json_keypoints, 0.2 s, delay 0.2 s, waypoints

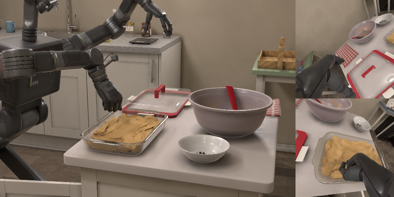R 486 -39 70, -18 27 -95, 93 -26 -26, 0, tips 35 64 103, 21 42 63, 5 41 64, -10 38 58, -22 37 54. L 458 401 319, 0 0 -100, -100 0 0, 96, tips 15 12 123, 21 -106 124, 4 -106 125, -13 -107 122, -28 -104 102. Base. Camera 1304 -1358 573, -43 86 -28, 89 45 0
{"right": {"points": [508.7, -70.7, 183.0, 477.2, -36.0, 72.1, 495.8, -41.3, 67.0], "thumb": [34.7, 64.5, 102.9], "index": [20.5, 41.8, 63.3], "middle": [5.2, 40.5, 64.1], "ring": [-9.8, 38.0, 58.3], "little": [-21.8, 37.2, 54.3]}, "left": {"points": [458.6, 401.2, 439.1, 400.4, 400.9, 319.2, 516.4, 401.0, 319.1], "thumb": [15.0, 12.0, 123.1], "index": [21.1, -105.7, 124.2], "middle": [4.0, -106.2, 125.3], "ring": [-12.5, -106.9, 121.5], "little": [-28.1, -104.4, 102.2]}, "base": [0.0, 0.0, 0.000]}

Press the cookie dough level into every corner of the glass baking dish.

{"right": {"points": [506.0, -61.5, 118.1, 470.8, -29.7, 7.5, 489.8, -33.4, 2.2], "thumb": [34.8, 64.8, 102.4], "index": [20.5, 41.7, 63.3], "middle": [5.2, 40.4, 64.1], "ring": [-9.9, 37.5, 59.1]}, "left": {"points": [458.7, 401.4, 438.4, 400.6, 401.1, 318.5, 516.6, 401.2, 318.4]}, "base": [0.1, -0.1, 0.000]}
